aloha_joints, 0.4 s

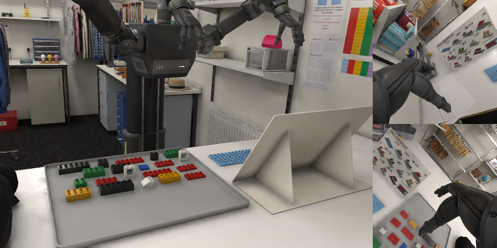R joints -35 134 53 107 96 -64 55, 530 -205 405, 0 0 -100, 100 0 0, 81, tips 13 -10 103, 20 89 104, 5 89 105, -8 34 57, -18 33 52. L joints -17 124 36 108 103 -63 40, 499 298 424, 0 0 -100, -100 0 0, 81, tips 13 10 103, 18 -89 104, 3 -89 105, -11 -90 102, -24 -88 86. Torso joints 891. Base. Camera 1326 -808 471, -76 58 -29, 59 81 5
[-0.299, 2.159, 0.631, 1.884, 1.790, -1.104, 0.692, 1.00, 0.013, 0.010, 0.103, 0.018, -0.089, 0.104, 0.003, -0.089, 0.105, -0.011, -0.090, 0.102, -0.024, -0.088, 0.086, -0.605, 2.334, 0.920, 1.860, 1.678, -1.114, 0.956, 1.00, 0.013, -0.010, 0.103, 0.020, 0.089, 0.104, 0.005, 0.089, 0.105, -0.008, 0.034, 0.057, -0.018, 0.033, 0.052, 0.891, 0.000, 0.000, 0.000]

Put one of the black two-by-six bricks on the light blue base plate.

[-0.297, 2.160, 0.632, 1.886, 1.790, -1.105, 0.693, 1.00, 0.013, 0.010, 0.103, 0.018, -0.089, 0.104, 0.003, -0.089, 0.105, -0.011, -0.090, 0.102, -0.024, -0.088, 0.086, -0.559, 2.210, 0.867, 1.957, 1.623, -1.124, 0.950, 0.63, 0.013, 0.009, 0.104, 0.020, 0.070, 0.105, 0.005, 0.070, 0.105, -0.009, 0.034, 0.056, -0.017, 0.033, 0.051, 0.891, 0.000, 0.000, 0.000]
